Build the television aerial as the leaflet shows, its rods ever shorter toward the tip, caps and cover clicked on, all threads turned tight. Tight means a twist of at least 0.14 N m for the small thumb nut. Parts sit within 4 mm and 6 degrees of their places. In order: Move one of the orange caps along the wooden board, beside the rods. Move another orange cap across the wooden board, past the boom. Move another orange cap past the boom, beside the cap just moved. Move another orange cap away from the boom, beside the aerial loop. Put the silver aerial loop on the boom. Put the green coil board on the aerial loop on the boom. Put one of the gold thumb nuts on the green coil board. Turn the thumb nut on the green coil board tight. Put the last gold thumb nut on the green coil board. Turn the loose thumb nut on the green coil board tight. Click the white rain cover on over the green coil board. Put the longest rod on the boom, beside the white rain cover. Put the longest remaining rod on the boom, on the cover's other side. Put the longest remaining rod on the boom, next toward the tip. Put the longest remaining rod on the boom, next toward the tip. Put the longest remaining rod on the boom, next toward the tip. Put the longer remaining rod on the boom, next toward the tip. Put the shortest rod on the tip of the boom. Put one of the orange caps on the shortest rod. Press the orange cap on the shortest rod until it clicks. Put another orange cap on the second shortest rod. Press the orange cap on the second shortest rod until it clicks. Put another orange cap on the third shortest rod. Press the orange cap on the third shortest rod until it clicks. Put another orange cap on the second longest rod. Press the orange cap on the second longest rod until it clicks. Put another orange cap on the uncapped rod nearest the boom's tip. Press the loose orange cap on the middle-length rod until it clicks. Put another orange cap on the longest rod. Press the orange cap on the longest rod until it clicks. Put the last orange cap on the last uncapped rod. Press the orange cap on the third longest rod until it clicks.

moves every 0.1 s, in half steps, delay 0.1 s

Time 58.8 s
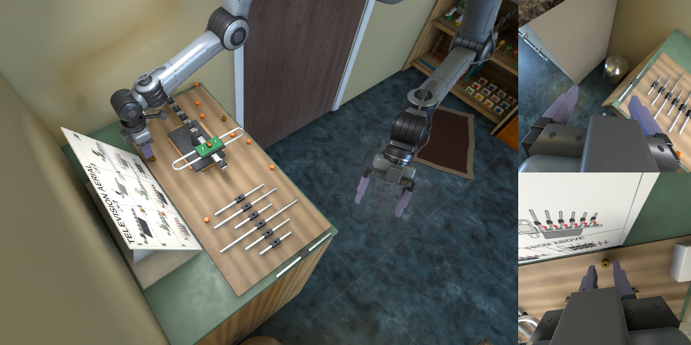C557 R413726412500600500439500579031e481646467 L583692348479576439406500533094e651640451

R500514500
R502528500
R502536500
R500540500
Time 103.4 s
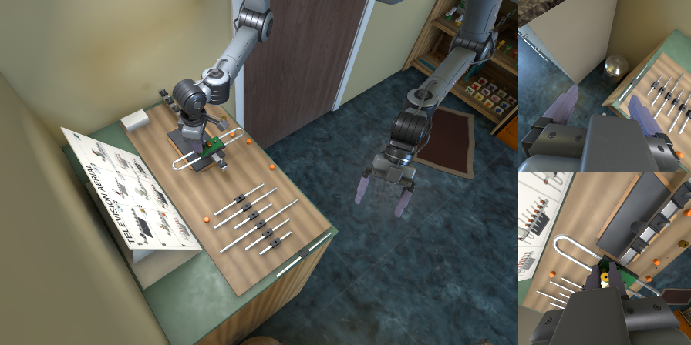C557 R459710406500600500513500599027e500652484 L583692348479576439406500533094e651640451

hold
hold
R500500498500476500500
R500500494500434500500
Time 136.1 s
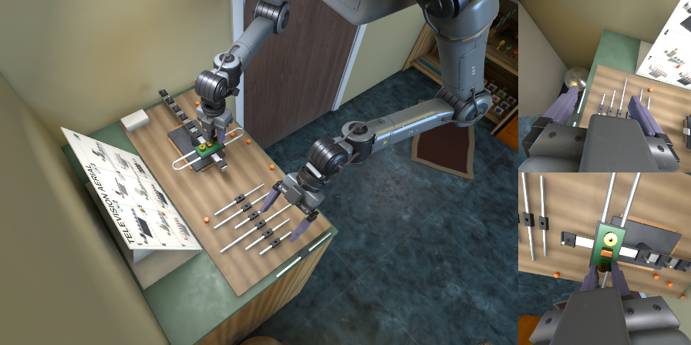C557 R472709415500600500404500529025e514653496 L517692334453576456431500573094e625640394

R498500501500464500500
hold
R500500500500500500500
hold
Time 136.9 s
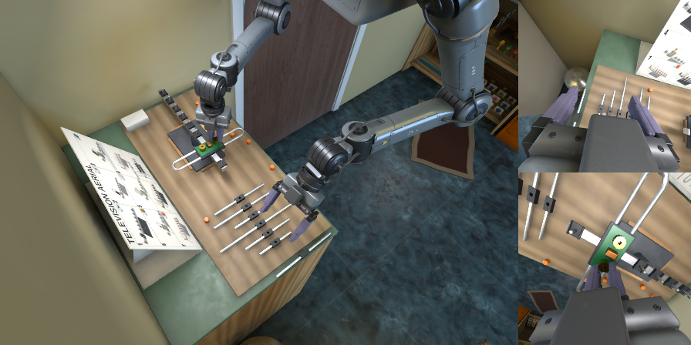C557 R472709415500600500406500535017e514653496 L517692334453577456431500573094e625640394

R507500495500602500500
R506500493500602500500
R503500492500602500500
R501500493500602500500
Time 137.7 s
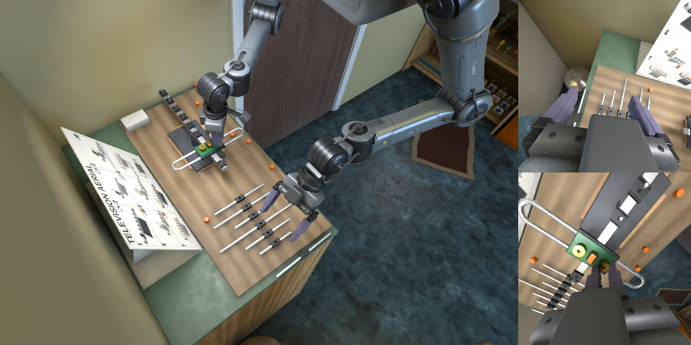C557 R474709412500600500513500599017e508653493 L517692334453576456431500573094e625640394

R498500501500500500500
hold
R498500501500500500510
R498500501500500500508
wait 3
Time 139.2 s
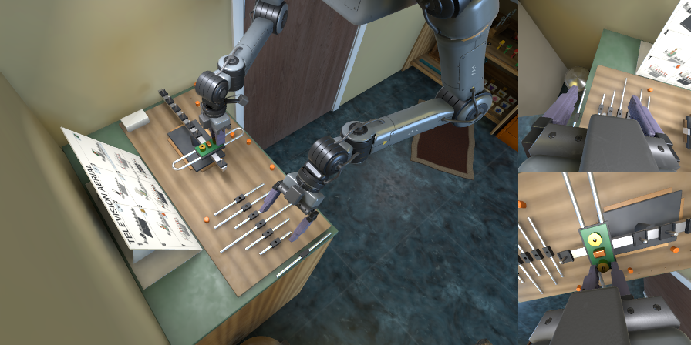C557 R473709414500600500429500571025e513653496 L517692334453576456431500573094e625640394

R491500504500398500500
R494500502500422500475
R496500502500464500500
hold
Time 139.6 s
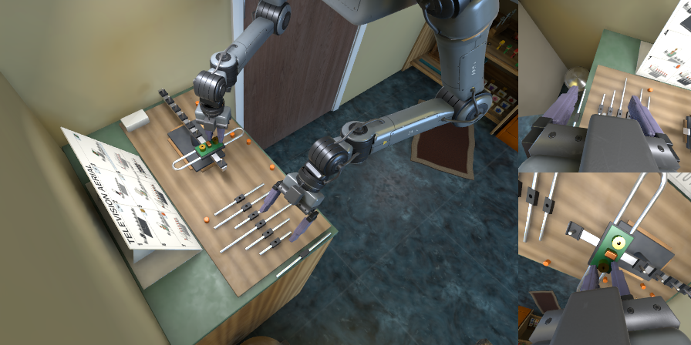C557 R471709415500600500401500514025e514653495 L517692334453576456431500573094e625640394

R500500500
hold
hold
R502500499500524500500
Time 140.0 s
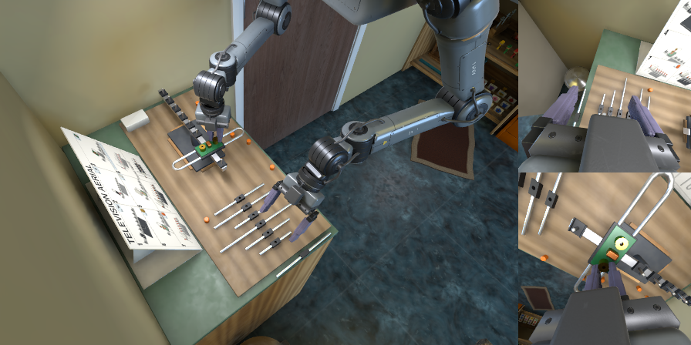C557 R472709415500600500401500513017e514653495 L517692334453576456431500573094e625640394

R504500498500564500500
R505502496500592500500
R507502495500602500500
R504500494500604500500
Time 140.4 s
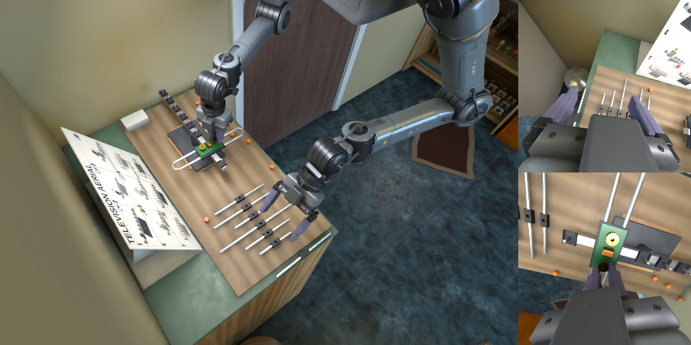C557 R473709415500600500420500560017e513653496 L517692335453577456431500573094e625640394

R503500492500604500500
R501500493500602500500
R500500491500602500500
R499500494500578500510
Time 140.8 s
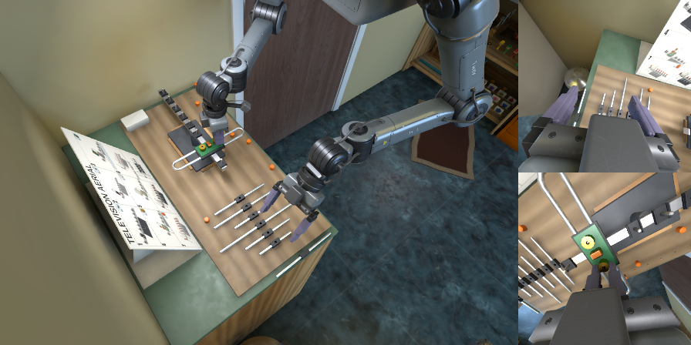C557 R474709413500600500487500599017e510653494 L517692334453576456431500573094e625640394

R498500496500536500508
hold
hold
hold
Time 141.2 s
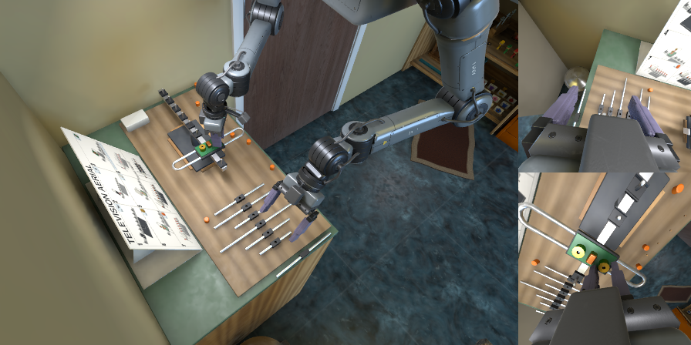C557 R473709413500600500513500599025e509653493 L517692334453576456431500573094e625640394

R500500500500500500500
R501500502500476500500
R501500506500434500500
R500500509500408500500
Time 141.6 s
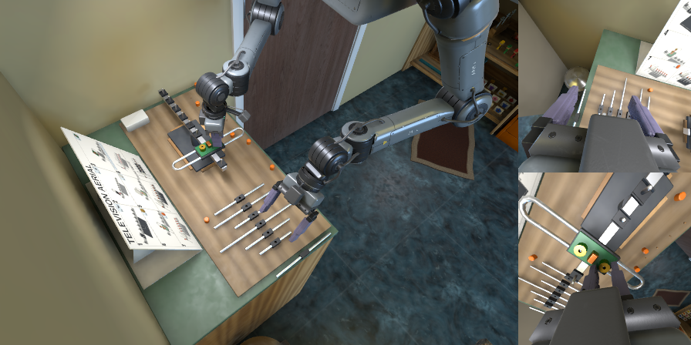C557 R473709413500600500490500599025e510653494 L517692334453576456431500573094e625640394

R498502510500398500500
R494500507500398500500
R493500505500398500500
R493500505500398500500
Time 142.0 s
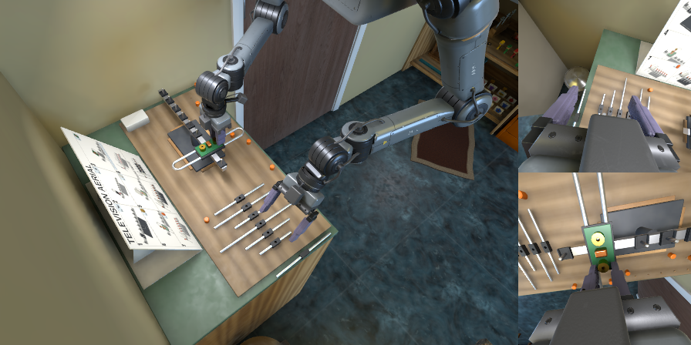C557 R472709415500600500423500563025e513653496 L517692334453576456431500573094e625640394

R493500503500398500500
R494500502500422500475
R498500501500464500500
R500500500
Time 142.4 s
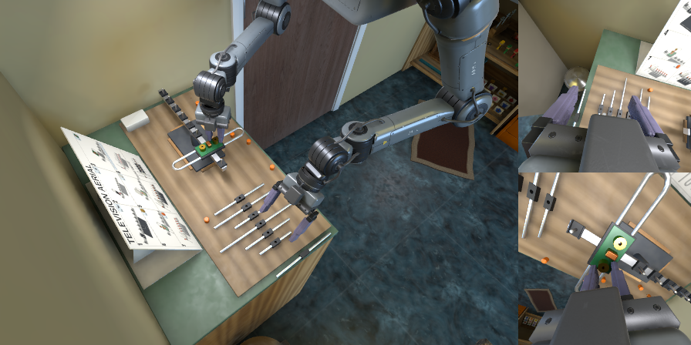C557 R471709415500600500401500513025e514653495 L517692334453576456431500573094e625640394

hold
hold
hold
R502500499500524500500
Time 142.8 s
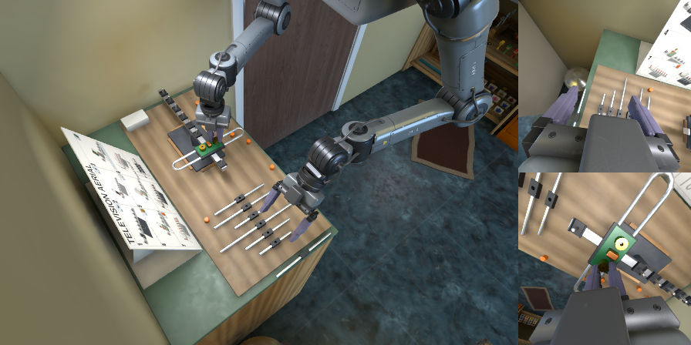C557 R471709415500600500401500513017e514653495 L517692334453576456431500573094e625640394

R504500498500564500500
R506500498500592500500
R507500495500602500500
R506500493500602500500
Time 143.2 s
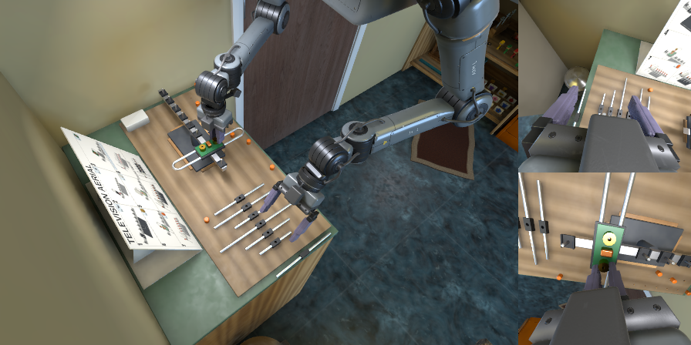C557 R473709415500600500427500568017e513653496 L517692334453576456431500573094e625640394

R503500492500602500500
R501500493500602500500
R500500491500602500500
R499500494500578500500
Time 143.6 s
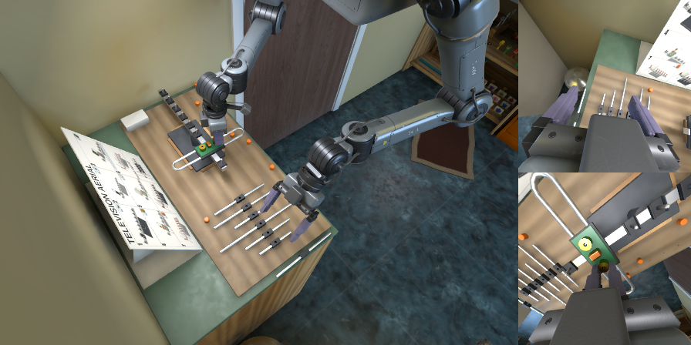C557 R474709413500600500497500600017e510653494 L517692334453576456431500573094e625640394

R498500496500536500500
hold
R498500501500500500500
hold
R498500501500500500510
R498500501500500500508
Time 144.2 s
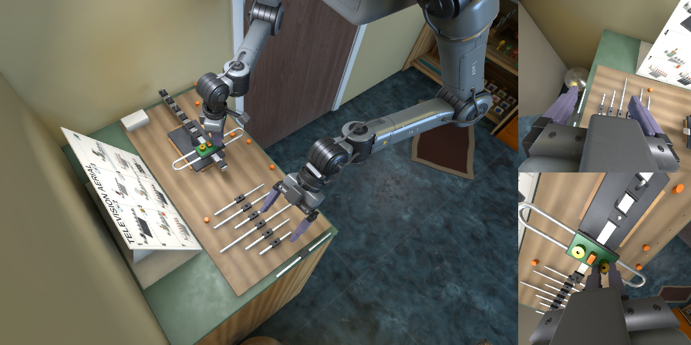C557 R474709412500600500514500599017e509653493 L517692334453576456431500573094e625640394

hold
hold
hold
R502500499
R503500501500476500500
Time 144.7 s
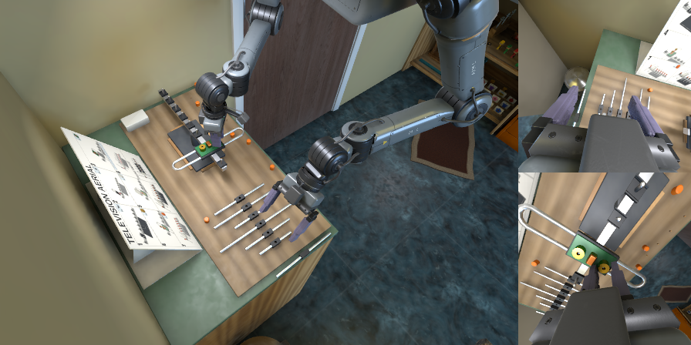C557 R473709413500600500514500599025e509653493 L517692334453576456431500573094e625640394

R501500506500434500500
R498500510500406500500
R497500508500398500500
R496500506498398501500
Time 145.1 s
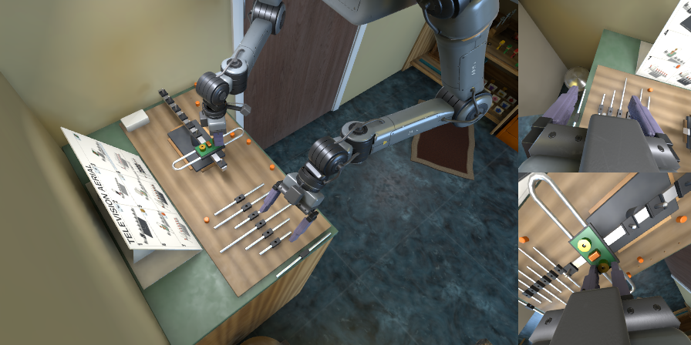C557 R473709414500600500462500592025e511653495 L517692335453577456431500573094e625640394

R496500506498398501500
R493500505500398500500
R493500503502398499500
R494500502500422500475
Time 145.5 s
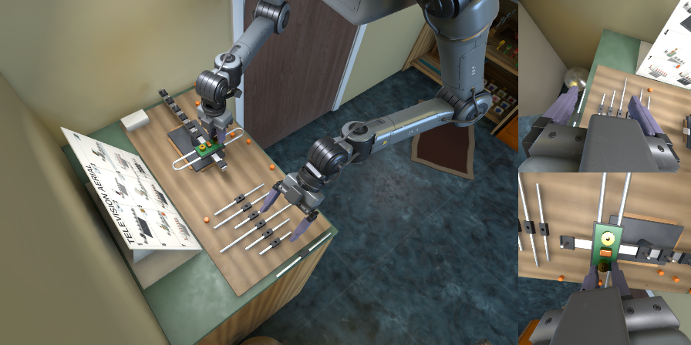C557 R472709415500600500408500538025e514653495 L517692334453576456431500573094e625640394

R496500502500464500500
hold
hold
hold
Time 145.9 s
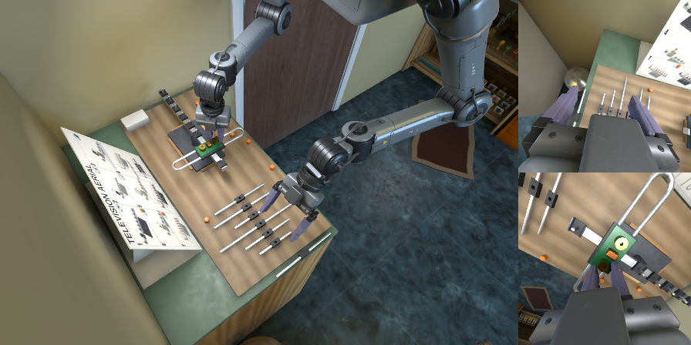C557 R471709415500600500401500513018e514653495 L517692334453576456431500573094e625640394

hold
R502500499500524500500
R504500498500566500500
R507500495500594500500
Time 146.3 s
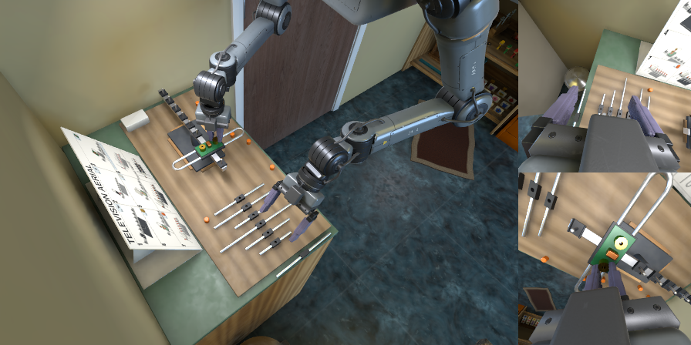C557 R472709415500600500404500527017e514653495 L517692334453576456431500573094e625640394

R507500495500602500500
R504500494500602500500
R503500492500602500500
R500500491500602500500
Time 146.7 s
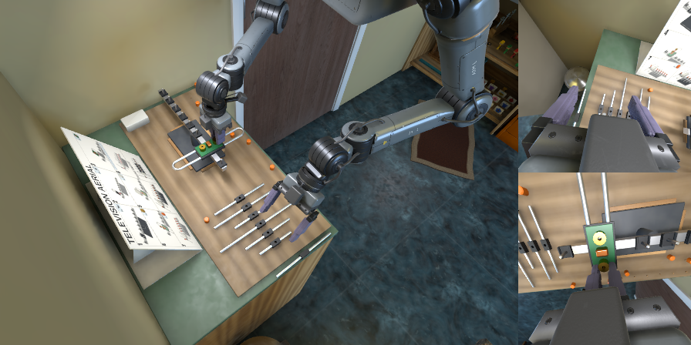C557 R473709414500600500450500587017e511653495 L517692334453577456431500573094e625640394

R500500491500602500500
R499500494500578500510
R498500496500538500508
hold
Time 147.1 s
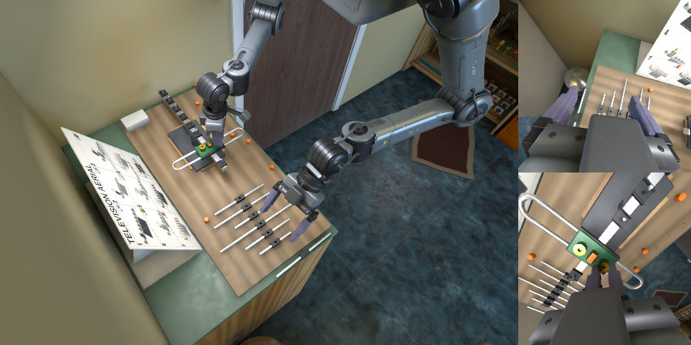C557 R474709412500600500512500599017e509653493 L517692334453576456431500573094e625640394

R498500501
hold
hold
R501500502500476500500
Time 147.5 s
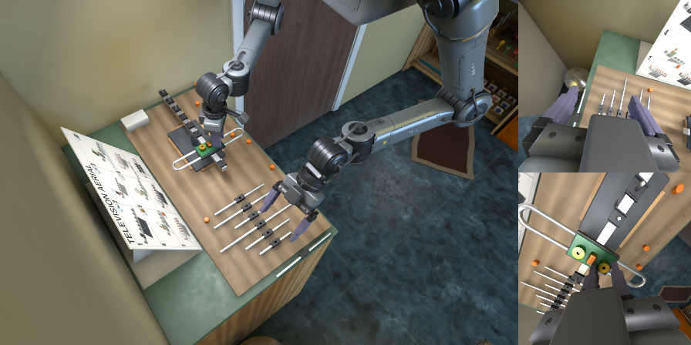C557 R473709413500600500514500599025e509653493 L517692334453576456431500573094e625640394

R500500504500434500500
R500500509500406500500
R498500510500398500500
R494500507500398500500
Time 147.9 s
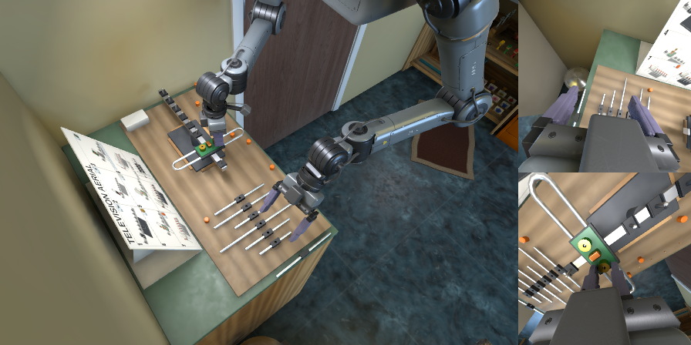C557 R473709414500600500462500592025e512653495 L517692334453577456431500573094e625640394

R493500505498398501500
R493500505498398501500
R493500505500398500500
R494500502502422499475
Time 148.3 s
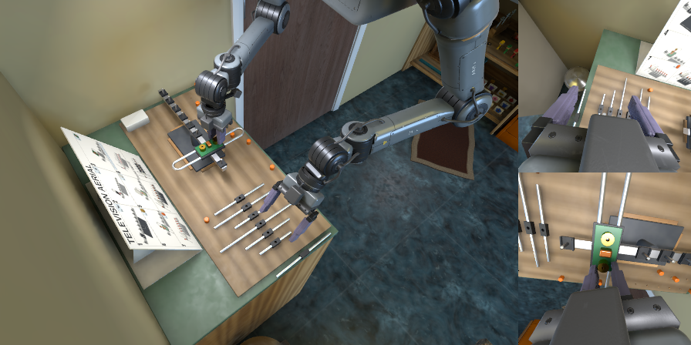C557 R472709415500600499408500538025e514653495 L517692335453577456431500573094e625640394

R497500499500464500500
hold
R500500500500500500500
hold
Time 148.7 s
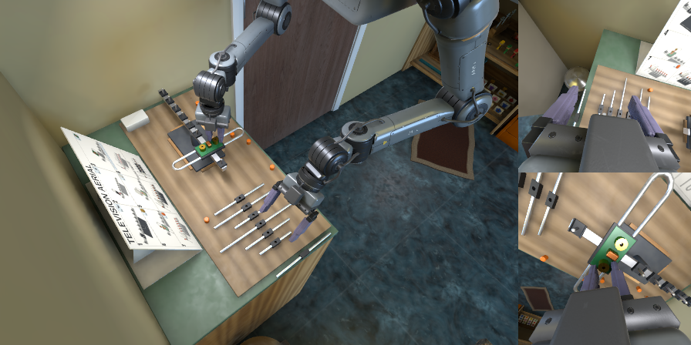C557 R471709415500600499401500513025e515653495 L517692334453576456431500573094e625640394

hold
R502500499500524500500
R504500498500566500500
R506500498500594500500
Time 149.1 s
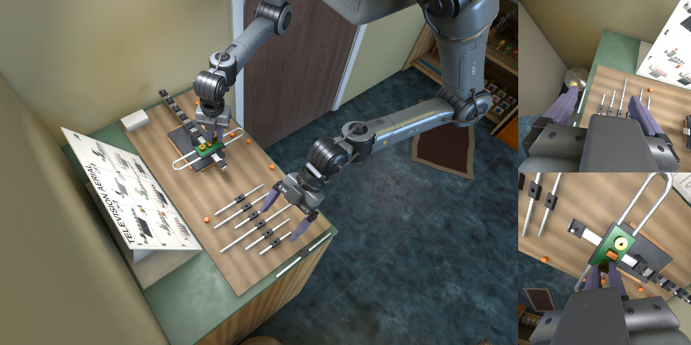C557 R472709415500600500404500527017e514653496 L517692334453576456431500573094e625640394

R507500495500602500500
R506500493500602500500
R504500494500602500500
R503500492500602500500
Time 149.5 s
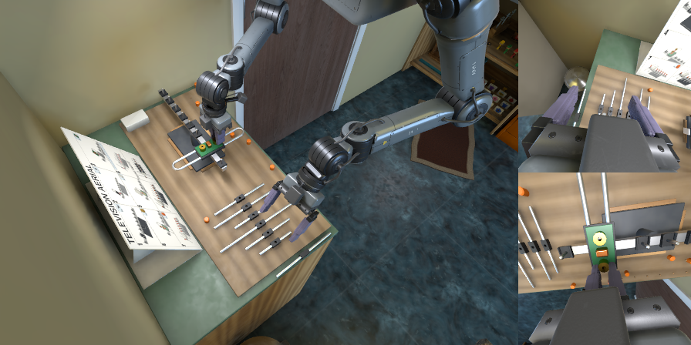C557 R473709414500600500450500587017e511653496 L517692334453576456431500573094e625640394

R500500491500602500500
R499500494500578500500
R498500496500536500500
R500500500500508500500
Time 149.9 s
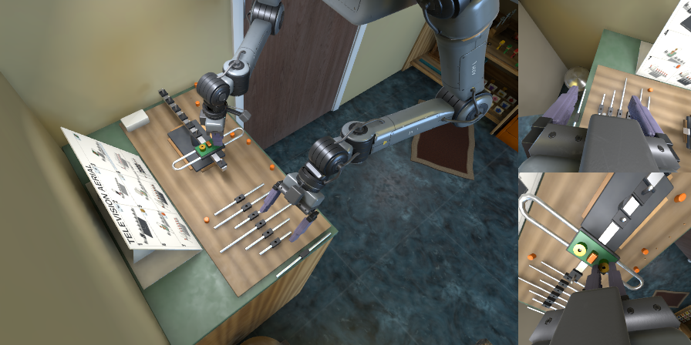C557 R474709413500600500512500599017e509653494 L517692334453576456431500573094e625640394

hold
hold
R500500500500500500510
R500500500500500500508
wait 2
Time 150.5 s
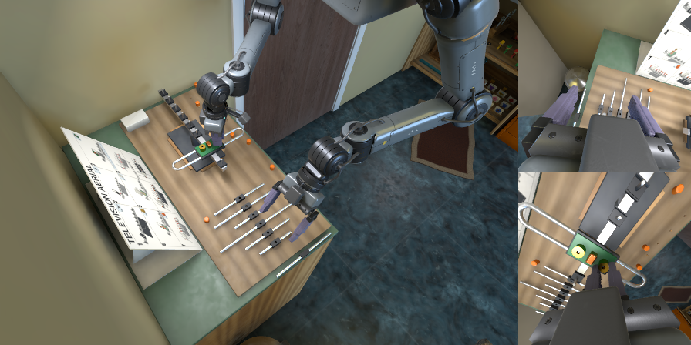C557 R474709412500600500513500599023e509653494 L517692334453576456431500573094e625640394

hold
hold
R499500503500476500500
R498500505500434500500
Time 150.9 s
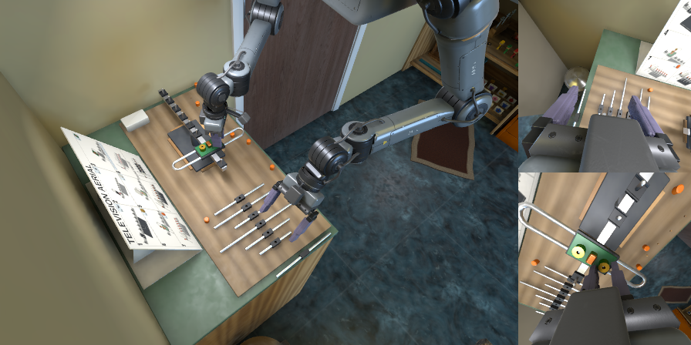C557 R474709413500600500506500600025e509653494 L517692334453576456431500573094e625640394

R500500509500406500500
R500500509500400500500
R494500507500398500500
R493500505500398500500
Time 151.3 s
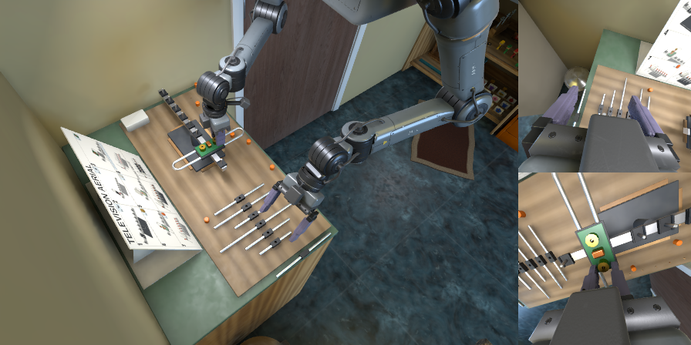C557 R473709414500600500437500577025e512653496 L517692334453577456431500573094e625640394

R493500505500398500500
R493500503500398500500
R494500502500422500475
R496500502500464500500
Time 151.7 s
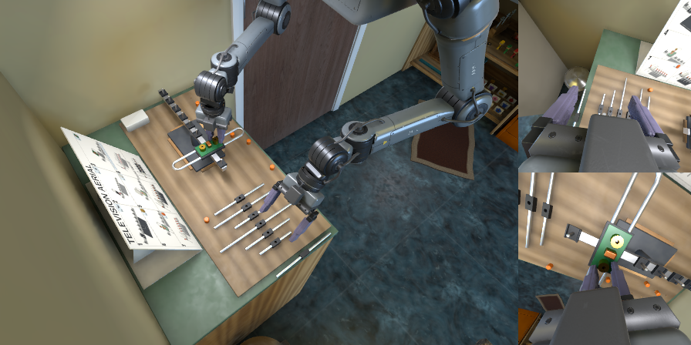C557 R471709415500600500401500517025e514653495 L517692334453576456431500573094e625640394

hold
R500500500500500500500
hold
hold
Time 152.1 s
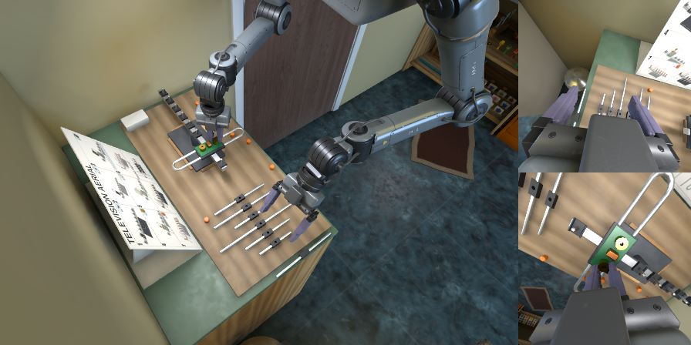C557 R471709415500600500401500513017e514653495 L517692334453576456431500573094e625640394

R502500499500524500500
R504500498500566500500
R507500495500594500500
R507500495500602500500
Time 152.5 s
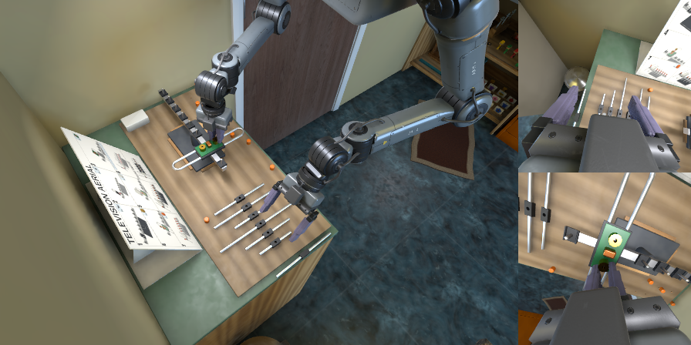C557 R473709415500600500415500553017e513653496 L517692335453577456431500573094e625640394

R504500494500602500500
R503500492500602500500
R500500491500602500500
R500500491500602500500
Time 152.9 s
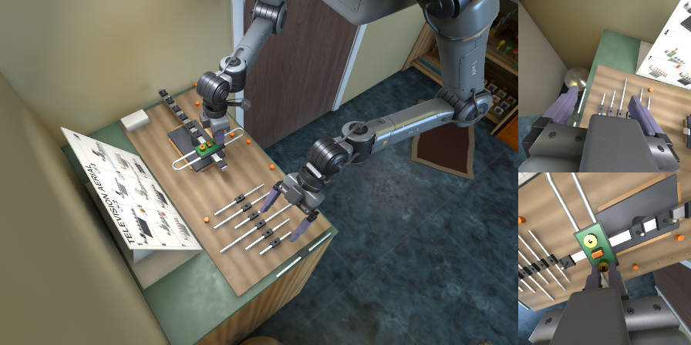C557 R474709413500600500477500597017e510653495 L517692334453577456431500573094e625640394

R499500494500578500510
R498500496500536500508
hold
hold
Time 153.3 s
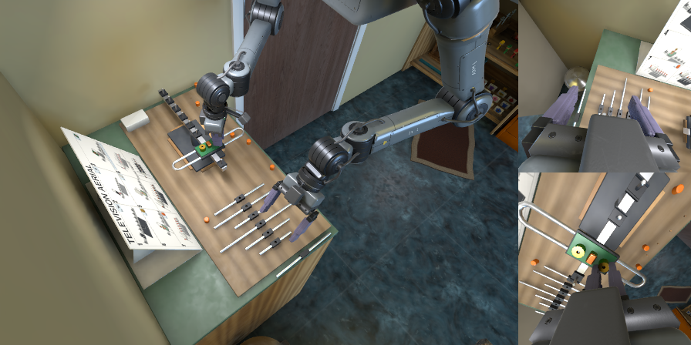C557 R474709412500600500513500599017e509653493 L517692334453576456431500573094e625640394

R498500501
R500500500500500500500
R501500502500476500500
R501500506500434500500
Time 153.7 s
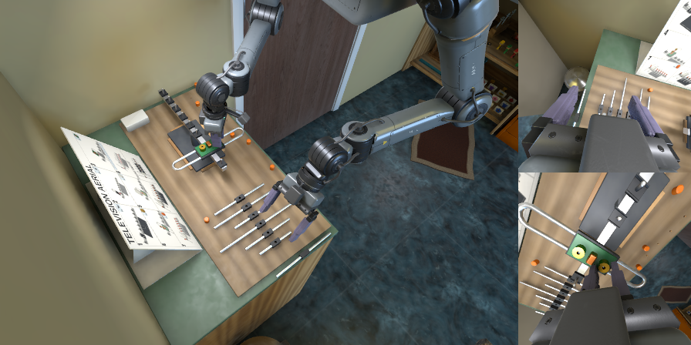C557 R473709413500600500506500600025e509653494 L517692334453576456431500573094e625640394

R500500509500406500500
R498502510500398500500
R494500507500398500500
R493500505500398500500
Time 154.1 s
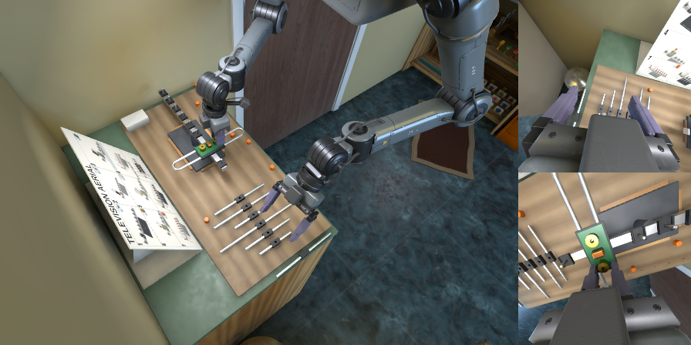C557 R473710415500600500436500577025e512653496 L517692334453576456431500573094e625640394

R493500505500398500500
R493500503499398498500
R494500502499422498475
R498500501500464500500
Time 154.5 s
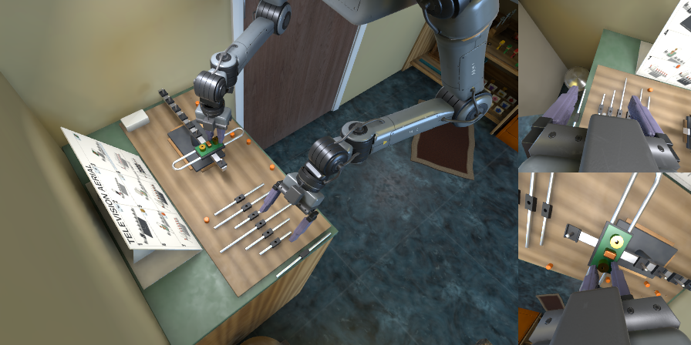C557 R471710415500600500401500517025e515653495 L517692334453576456431500573094e625640394

hold
hold
hold
R500500500500500500500
R502500499500524500500
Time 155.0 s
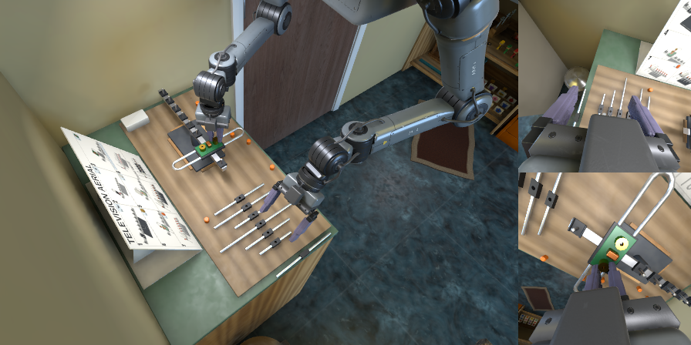C557 R472710415500600500401500513017e515653495 L517692334453576456431500573094e625640394

R504500498500566500500
R505500496500594500500
R507500495500600500500
R504500494500602500500
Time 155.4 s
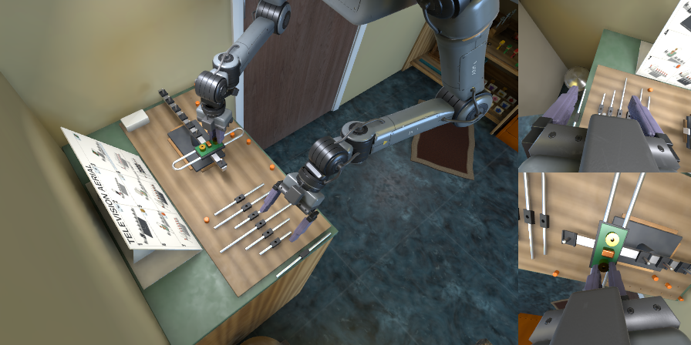C557 R473710415500600500421500561017e513653496 L518692335453577456431500573094e625640394

R503500492500602500500
R501500493500602500500
R500500491500602500500
R499500494500578500500
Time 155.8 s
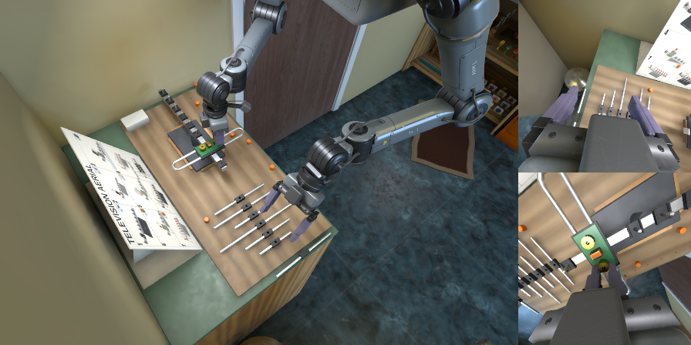C557 R474710413500600500487500599017e510653494 L517692334453576456431500573094e625640394

R498500496500538500500
hold
hold
R498500501500498500510
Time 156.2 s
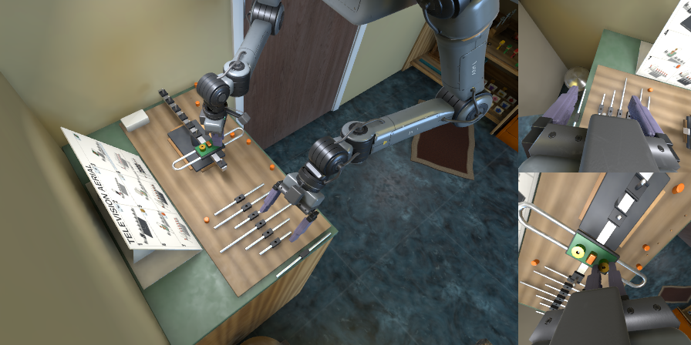C557 R474710412500600500513500599017e509653493 L517692334453576456431500573094e625640394

R498500501500498500508
R498500501500500500500
hold
R500500500500492500500
R502500504500456500500
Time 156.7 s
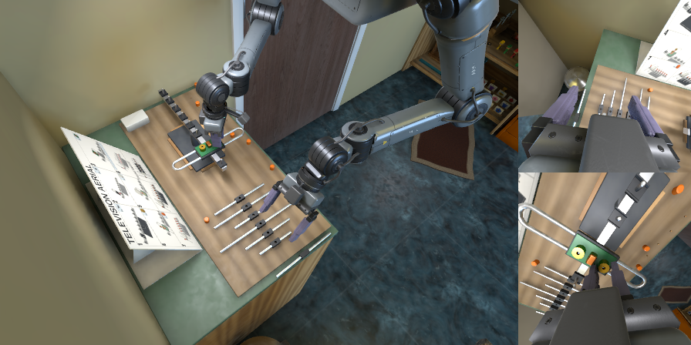C557 R473710413500600500513500599025e509653494 L517692334453576456431500573094e625640394

R501500506500418500500
R498500510500400500500
R497500508500396500500
R496500506500398500500
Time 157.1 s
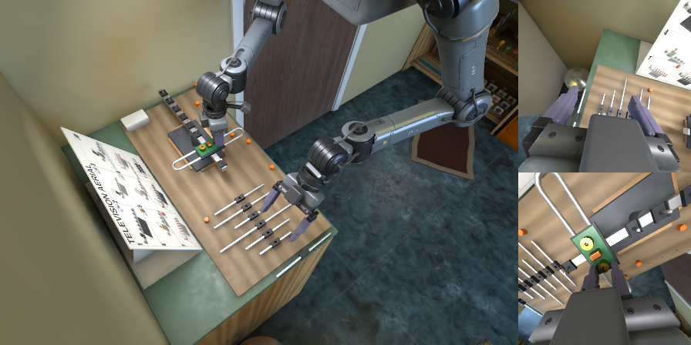C557 R473710414500600500453500588025e512653496 L517692334453576456431500573094e625640394

R493500505500398500500
R493500503500398500500
R493500503500406500475
R496500502500442500500
